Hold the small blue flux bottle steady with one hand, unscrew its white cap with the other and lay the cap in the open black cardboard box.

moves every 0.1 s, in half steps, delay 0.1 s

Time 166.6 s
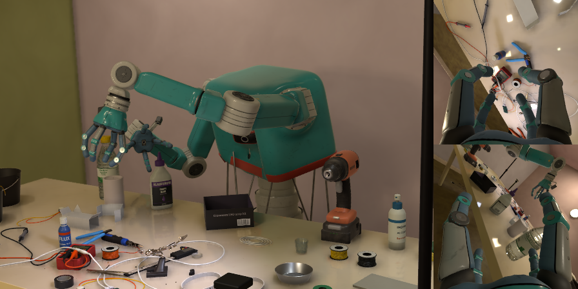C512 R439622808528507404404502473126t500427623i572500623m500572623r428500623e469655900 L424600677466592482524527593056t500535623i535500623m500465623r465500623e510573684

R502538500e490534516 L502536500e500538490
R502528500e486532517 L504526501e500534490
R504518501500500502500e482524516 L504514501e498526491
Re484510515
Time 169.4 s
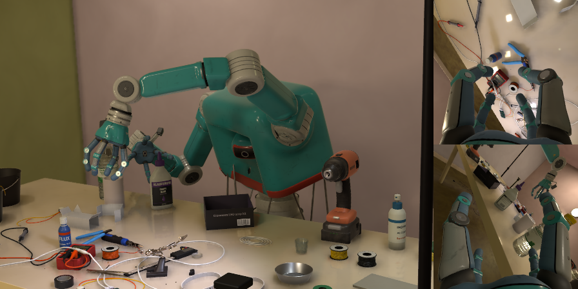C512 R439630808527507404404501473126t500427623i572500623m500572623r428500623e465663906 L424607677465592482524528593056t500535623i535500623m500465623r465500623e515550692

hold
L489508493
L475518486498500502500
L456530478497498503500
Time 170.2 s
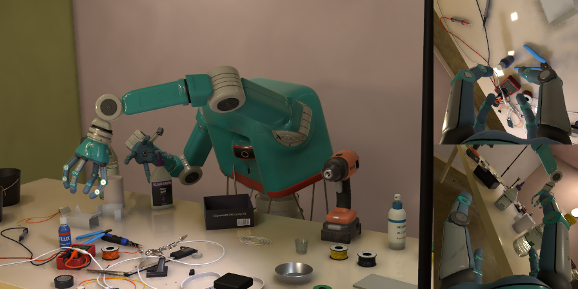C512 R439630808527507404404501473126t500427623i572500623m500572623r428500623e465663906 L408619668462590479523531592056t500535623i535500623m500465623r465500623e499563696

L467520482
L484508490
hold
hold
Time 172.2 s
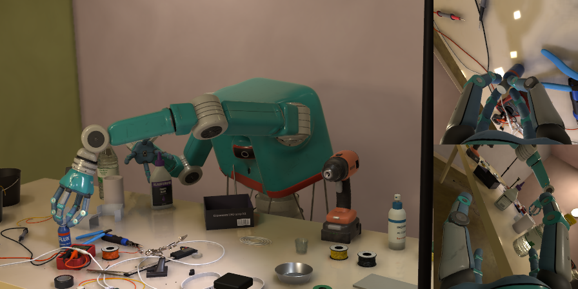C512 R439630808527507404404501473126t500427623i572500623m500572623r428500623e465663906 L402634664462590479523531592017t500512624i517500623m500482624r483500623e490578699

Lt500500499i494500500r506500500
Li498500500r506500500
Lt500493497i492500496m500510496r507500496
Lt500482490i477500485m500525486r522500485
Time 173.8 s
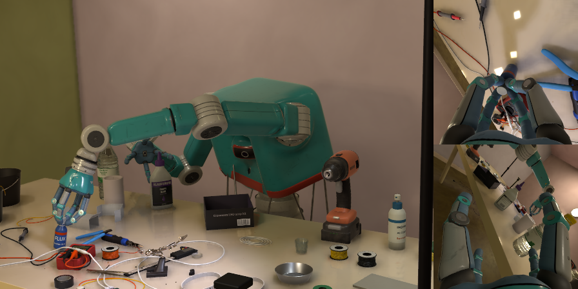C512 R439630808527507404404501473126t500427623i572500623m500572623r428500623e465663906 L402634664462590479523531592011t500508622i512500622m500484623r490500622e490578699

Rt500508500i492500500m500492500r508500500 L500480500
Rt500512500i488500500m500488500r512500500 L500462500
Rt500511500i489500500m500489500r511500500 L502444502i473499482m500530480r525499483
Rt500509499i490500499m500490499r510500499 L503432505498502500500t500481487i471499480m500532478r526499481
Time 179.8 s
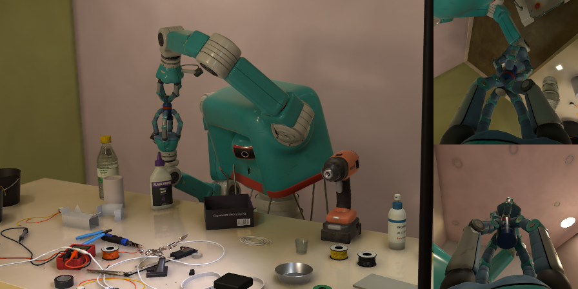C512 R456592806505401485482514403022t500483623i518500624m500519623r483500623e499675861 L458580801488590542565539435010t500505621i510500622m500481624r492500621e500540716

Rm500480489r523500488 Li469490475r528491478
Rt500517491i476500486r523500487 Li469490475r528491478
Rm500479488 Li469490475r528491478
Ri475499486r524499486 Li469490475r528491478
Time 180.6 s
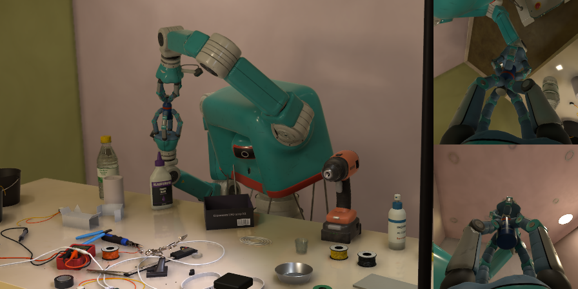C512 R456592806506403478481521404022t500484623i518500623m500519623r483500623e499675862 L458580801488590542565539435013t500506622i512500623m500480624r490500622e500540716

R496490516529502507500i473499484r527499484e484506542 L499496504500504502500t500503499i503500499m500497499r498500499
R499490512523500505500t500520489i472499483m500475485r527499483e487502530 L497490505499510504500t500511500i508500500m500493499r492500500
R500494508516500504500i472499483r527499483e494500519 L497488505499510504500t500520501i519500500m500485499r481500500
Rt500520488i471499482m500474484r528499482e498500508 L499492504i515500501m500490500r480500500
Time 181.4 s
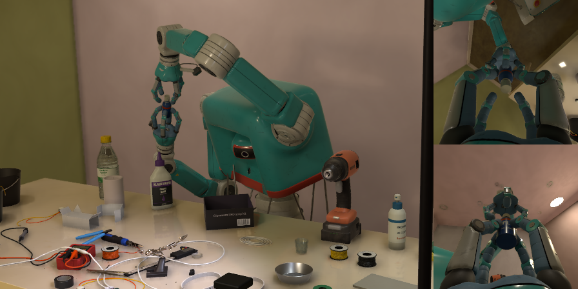C512 R455591809511410458479540411021t500484623i518500623m500519623r483500623e496676871 L457579802488590542561540431045t500529623i529500623m500470623r470500623e499541717

Ri470499481r529499481
Ri470499481r529499481 Lt500496500i496500500m500504500r504500500
Ri470499481r529499481 Li495500500m500505500r505500500e494506499
Ri470499481r529499481 Lt500496500i495500500m500505500r505500500
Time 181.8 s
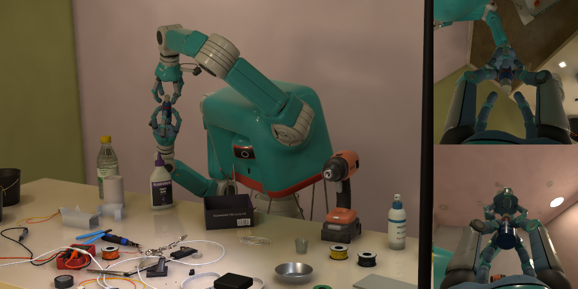C512 R455591809511410458479540411021t500484623i518500623m500519623r483500623e496676871 L457579802488590542561540432040t500526623i527500623m500473623r473500623e498541717

Ri470498481r529498481 Lt500495500i495500500m500505500r505500500
Ri470498481r529498481 Li495500500m500505500r505500500
Ri471498481r529498481 Lt500496500i495500500m500505500r505500500
Ri471498481r529498481 Lt500495500i495500500m500505500r505500500
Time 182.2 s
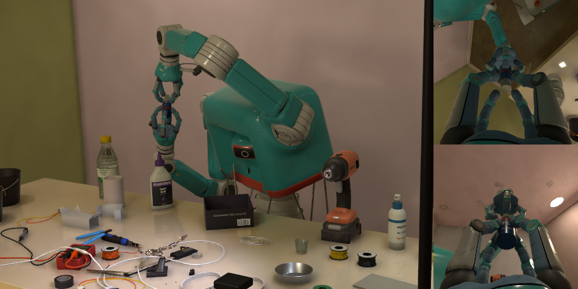C512 R455591809511410458479540411021t500484623i518500623m500519623r483500623e497676871 L457579802488590542561540432030t500521623i521500623m500478623r478500623e498541717

Ri471498481r529498481 Li495500500m500505500r505500500
Ri471498482r529498482 Lt500495500i495500500m500505500r505500500
Ri471498482r529498482 Lt500495500i494500500m500505500r506500500
Ri471498482r529498482 Lt500495500i494500500m500506500r506500500
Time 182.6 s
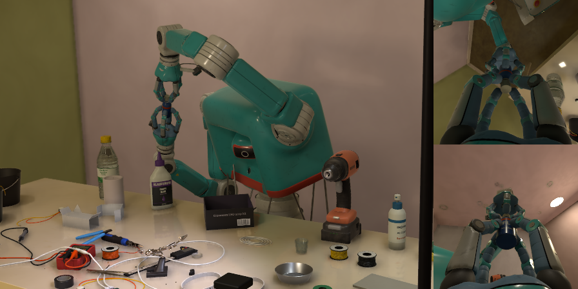C512 R455591809511410458479540411021t500484623i518500623m500519623r483500623e497676871 L457579802488590542561540431020t500517623i517500623m500483623r483500623e498541717

Ri471498482r529498482 Lt500495500i494500500m500506500r506500500
Ri471498482r529498482 Lt500495500i494500499m500506499r501500499
Ri471498482r529498482 Lt500495497i491500495m500509495r510500495
Ri471498482r529498482 Lt500485490i476500484m500524484r525500484
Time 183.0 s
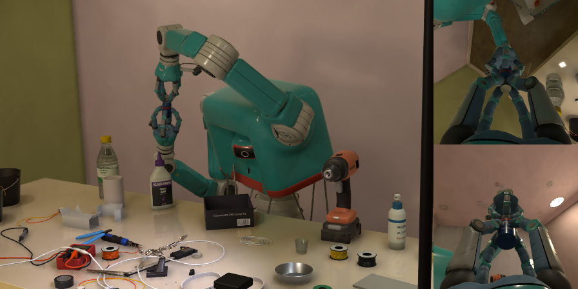C512 R455591809511410458479540411021t500484623i518500623m500519623r483500623e497676871 L457579802488590542561540431013t500513624i513500624m500486624r485500624e498541717

Ri471498482r529498482 Lt500477482i467500472m500534472r535500472
Ri471498482r529498482 Lt500482488i472500480m500528480r529500480e494508499
Ri471498482r529498482 Li473500480
Ri471498482r529498482 Lt500484490m500529479e492510498
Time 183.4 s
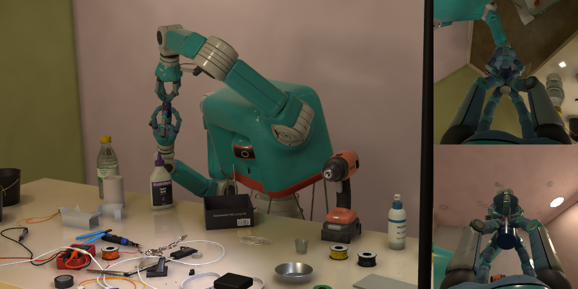C512 R455591809511410458479540411021t500484623i518500623m500519623r483500623e497676871 L457579802488590542561540431010t500510622i511500623m500487623r487500623e498542717

Ri471498482r529498482
Ri471498482r529498482
Ri471497482r529497482
Ri471497482r529497482
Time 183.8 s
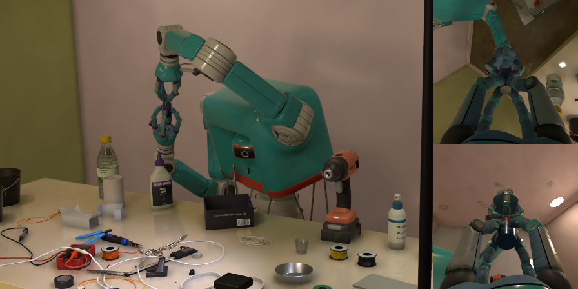C512 R455591809511410458479540411021t500484623i518500623m500519623r483500623e497676871 L457579802488590542561540432010t500511622i511500623m500487623r487500623e497543717

Ri471497482r529497482 L500496500
Ri471497482r529497482
Ri471497482r529497482
Ri471497482r529497482
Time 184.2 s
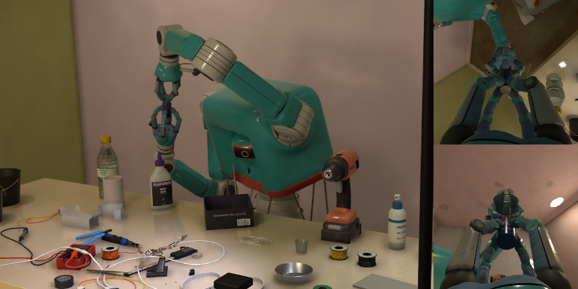C512 R455591809511410458479540411021t500484623i518500623m500519623r483500623e497676871 L457579802488590542561540431010t500511622i511500623m500487623r487500623e497543717

Ri471497482r529497482
Ri471497482r529497482
Ri471497482r529497482
Ri471497482r529497482
Ri471497482r529497482 L502496500
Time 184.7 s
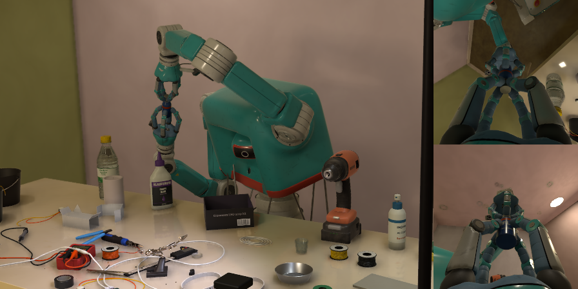C512 R455591809511410458479540411021t500484623i518500623m500519623r483500623e497676871 L457579802488590542561540432010t500511622i511500623m500487623r487500623e497543717

Ri471497482r529497481 Li473499481r528499480
Ri471497482m501473482r529497481
Ri471497482r529497481
Ri471497482r529497481 L502496500i473499481r528499480
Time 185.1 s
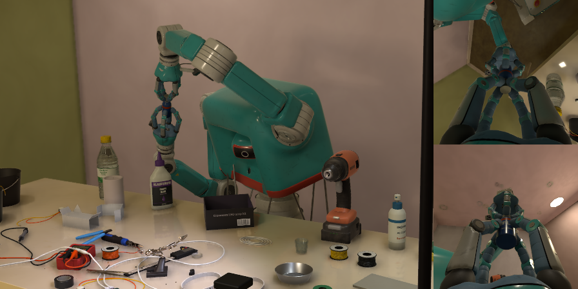C512 R455591809511410458479540411021t500484623i518500623m500518623r483500623e497676871 L457579802488590542561540432010t500511622i511500623m500487623r487500623e497543717

Ri471497482r529497481 Lt500484490i473499481m499529478r528499480
Ri471497482r529497481 L502496500500496498500i473499481m499529478r528499480
Ri471497482r529497481 L502496500501486494500i473499481m499529478r528499480
Ri471496482r529497481 L502496500503468486500i473498481m499529479r528498480
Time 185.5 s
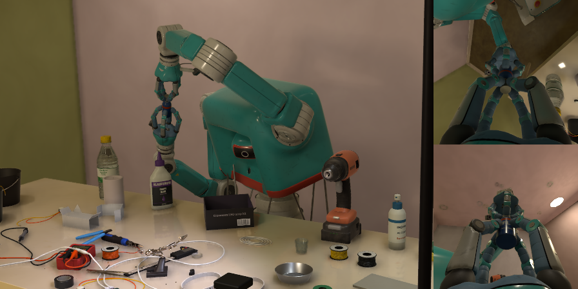C512 R455591809511410458479540411021t500484623i518500623m500518623r483500623e497676871 L457579802488590542563540433010t500511622i511500623m500487623r487500623e497543717

Ri471496482m501473483r529496481 L502496502505450477500i473498481m499529479r528498480
Ri471496482r529496481 L502496502509434469500i473498481m499529479r528498480
Ri471496482r529496481 L502496502511418461500i473498481m499529479r528498480e522472509
Ri471496482r529496481 L502496500514408458500i473498481m499529479r528498480
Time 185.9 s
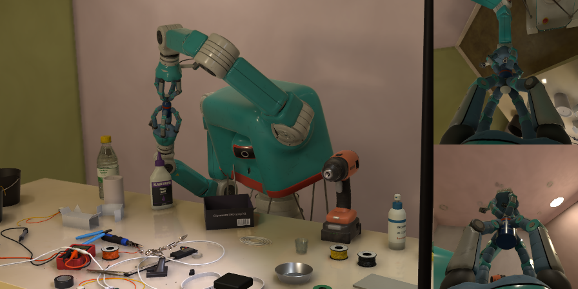C512 R455591809511410458479540411021t500484623i518500623m500518623r483500623e497676871 L457579802488590542594524475010t500511622i511500623m500487623r487500623e500539718

Ri471496482r529496481 L502494502514404456500t500483489i472498479m499531477r530498478
Ri471496482m501473483r529496481 L502494500512404456500t500480486i469498475m499533472r533498474e527468515
Ri471496482m501473483r529496481 L500494502512406456500t500478484i466498471m499536468r535498470
Ri471496482m501473483r529496481 L500496502514406456500t500477483i465498469m499537466r536498468e527470518
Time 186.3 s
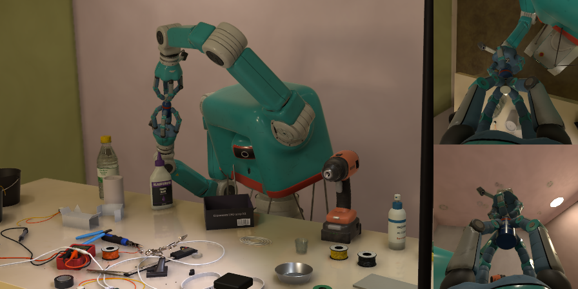C512 R455591809511410458479539411021t500484623i518500623m500518623r483500623e496676871 L457578802488590541593496537010t500510622i511500623m500487623r487500623e504534720

Ri471496482r529496481 L500496500514404456500i465498470m499537467r536498469
Ri471496482r529496481 L502496500512404456500i465498469m499537467r536498469e516482512
Ri471496482r529496481 L500496500512404456500t500478484i465498469m499537467r536498469e503496503
Ri471496482r529496481 L498496500514404456500i465498469m499537467r536498469e498504498
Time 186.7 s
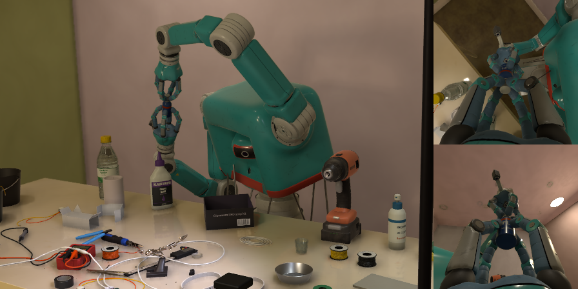C512 R455591809511410458479540411021t500484623i518500623m500518623r483500623e497676871 L457578802488590541532464588010t500510621i511500623m500487623r488500623e509528724

Ri471496482m501474483r529496481 L500496500514404456500i465498469m499537467r536498469e500502498
Ri471496482m501474483r529496481 L502494498514406456500i465498469m499537467r536498469e504496501
Ri471496482m501474483r529496481 L502496498512404456500i465498469m499537467r536498469e502498500
Ri471496481m501474483r529496481 L500498498512404456500i465498469m499537467r536498469e498502498
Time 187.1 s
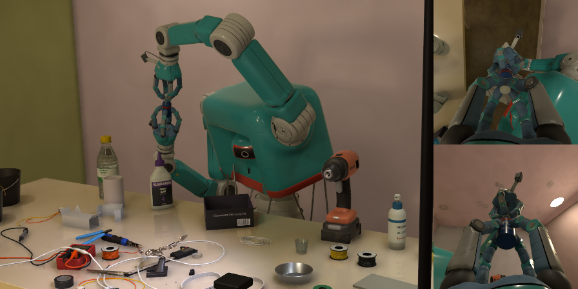C512 R455590809511410458479540411021t500484623i518500623m500518623r483500623e496676871 L457578802488590542456457579010t500510621i511500623m500487623r488500622e509528724

Ri471496481m501474483r529496481 L500498498514404456500i465498469r536498469e498502498
Ri471496482r529496482 L502496498514404456500i465498469m499537466r536498469e502498500
Ri471496482r529496482 L502496500512404456500i465498469m499537466r536498469e500500500
Ri471496482m501474484r529496482 L500496500512404456500i465498469m499537466r536498469e500500500
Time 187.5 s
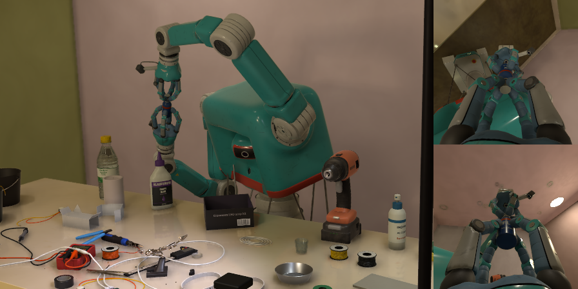C512 R455591809511410458479540411021t500484623i518500623m500519622r483500623e496676871 L456578802488590542406476523010t500510621i511500623m500487623r488500622e509529723

Ri471496482m501474484r529496482 L502496498512406456500i465498469m499537466r536498469e502498500
Ri471496482m501474484r529496482 L502496498514404456500i465498469m499537466r536498469e504498501
Ri471496482m501474484r529496482 L502496500514404456500i465498469m499537466r536498469e500500498
Ri471496482m501474484r529496482 L502496500512404456500i465497469m499537466r536497469e500500498
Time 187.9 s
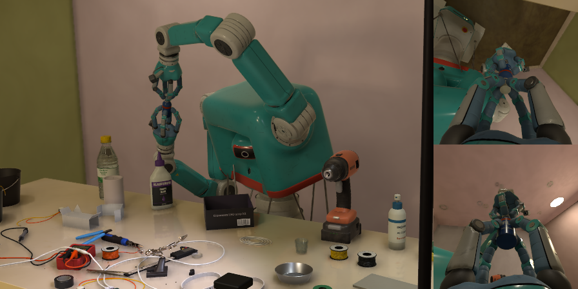C512 R455591809511410458479540411021t500484623i518500623m500519623r483500623e496676871 L456578802488590542407505462010t500510621i511500623m500487623r488500622e510528723

Ri471496482m501474484r529496482 L504496501512404456500i465497469m499537466r536497469e498500498
Ri471496482m501474484r529496482 L504496501512404456500i465497469m499537466r536497469e502500500
Rt500521487i470500481m500473483r529500481 L504498501515404454500i465497469m499537466r536497469e504498501
L502498500514410458500i465497469m499537466r536497469
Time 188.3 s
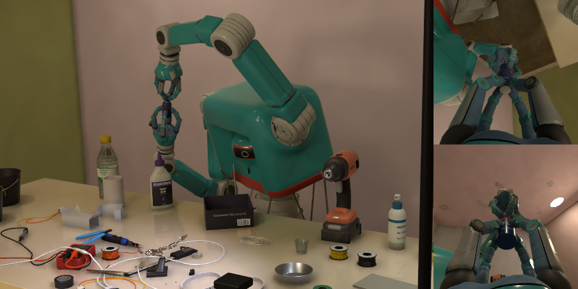C512 R455591809511410458479540411021t500484623i518500623m500519622r483500623e497676871 L457578802488590542470537412010t500510621i511500623m500487623r488500622e510528723

L502496500510422463500i465497469m499537466r536497469
L503494503506446475500i465497469m499537466r536497469
L502494500503474488500t500479485i465497469m499537466r536497470
L502492498i465497470m499537466r536497470
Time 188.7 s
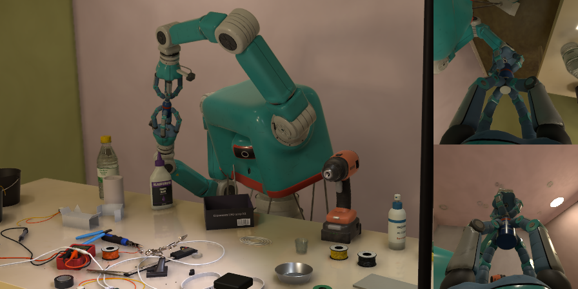C512 R455591809511410458479539411021t500484623i518500623m500519623r483500623e496676871 L457578802488590542514543411010t500510621i511500623m500487623r488500622e513525726

L503490497i465497470m499537466r536497470
Li465497469m499537466r536497469
Li465497469m499537466r536497469
L502496500i465497469m499537466r536497469
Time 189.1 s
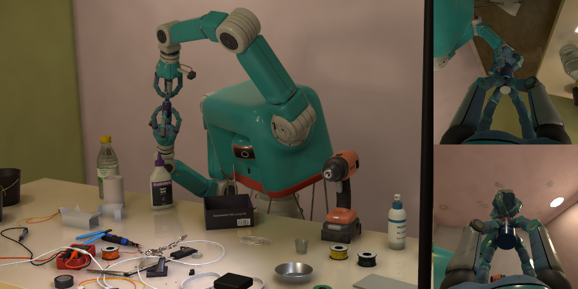C512 R455591809511410458479540411021t500484623i518500623m500519622r483500623e496676871 L457577801488590542515543411010t500510621i511500623m500487623r488500622e513525726

Li465497469m499537465r536497469
Li465497469m499537465r536497469
Li465497469m499537465r536497469
Li465497469m499537465r536497469
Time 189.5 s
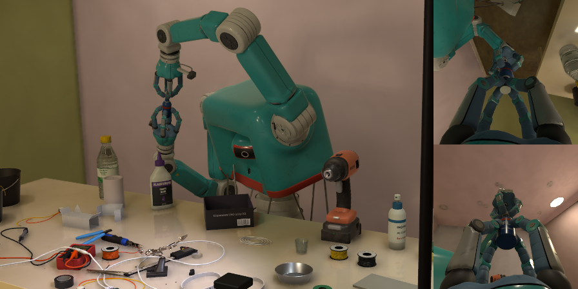C512 R455591809511410458479540411021t500484623i518500623m500519622r483500623e496676871 L457576801488590542515543411010t500510621i511500623m500487623r488500622e513525726

Li465497469m499537465r536497469
Li465497469m499537465r536497469
Li465497469m499537465r536497469
Li465497469m499537465r536497469
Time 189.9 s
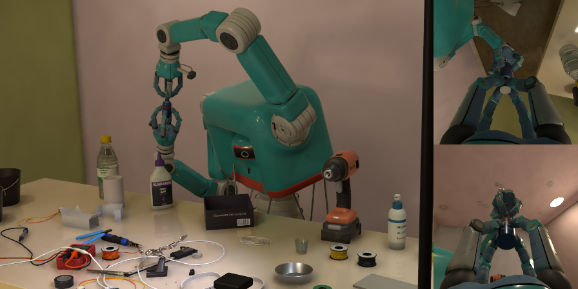C512 R455591809511410458479540411021t500484623i518500623m500519622r483500623e496676871 L457576801488590542514543411010t500510621i511500623m500487623r488500622e513525726

L502496500i465497469m499537465r536497469
L503486495500502500500i465497469m499537465r536497469
L505472489498506502500i465497469m499537465r536497469
L509462478498510502500i465497469m499537465r536497469
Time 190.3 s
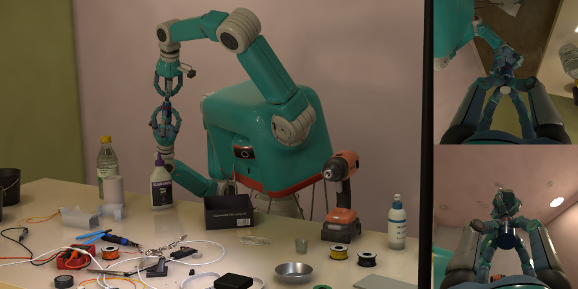C512 R455591809511410458479540411021t500484623i518500623m500519622r483500623e496676871 L457575800488590542514543411010t500510621i511500623m500487623r488500622e514525725

L514458466495514503500i465497469m499537465r536497469
L525468444495516503500i465497469m499537465r536497469e512516447
L536484424493520505500i465497469m499537465r536497469e521524427
L545506404493524505500i465497469m499537465r536497469
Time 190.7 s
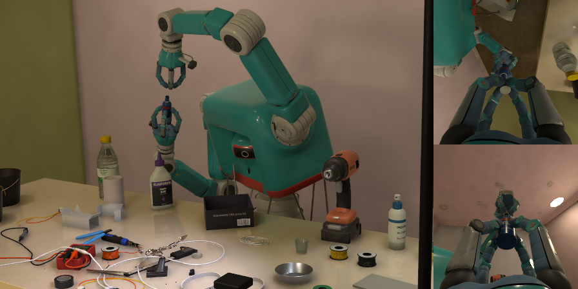C512 R455591809511410458479540411021t500484623i518500623m500519622r483500623e497676871 L462568788491591539501540408010t500510621i511500623m500487623r488500622e517527715

L553522395492526506500t500480486i465497469m499537465r536497469
L554538391492528506500i465497469m499537465r536497469
L554548391491530504500i465497469m499537465r536497469
L551556395491530504500i465497469m499537465r536497469
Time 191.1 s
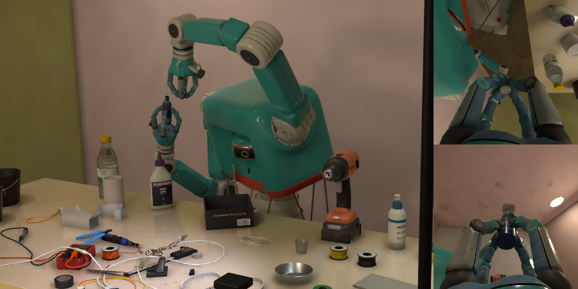C512 R455591809511410457479540411021t500484623i518500623m500519622r483500623e496676871 L474576765495593536480534408010t500510622i511500623m500487623r488500622e529536696

L550562397491530504500i465497469m499537465r536497469
L550564397493530505500i465497469m499537465r536497469e567554441
L548562398493530503500i465496469m499537465r536496469e571552451
L548562398493530503500i465496469m499537465r536496469e571554457
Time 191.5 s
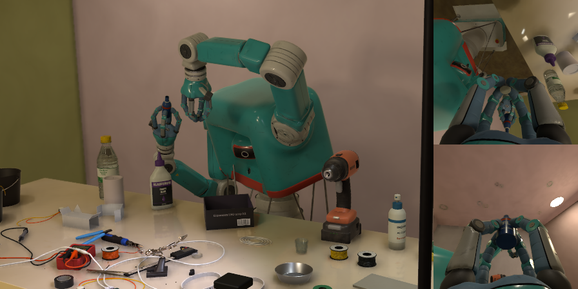C512 R455591809511410458479540411021t500484623i518500623m500519622r483500623e496676871 L485590742499595532459529414010t500510622i511500623m500487623r488500622e543548683

L548564396493530503500i465496469m499537465r536496469
L548566400493530505500i465496469m499537465r536496469
L546574406493528503500i465496469m499537464r536496469
L542586417496524501500i465496469m499537464r536496469
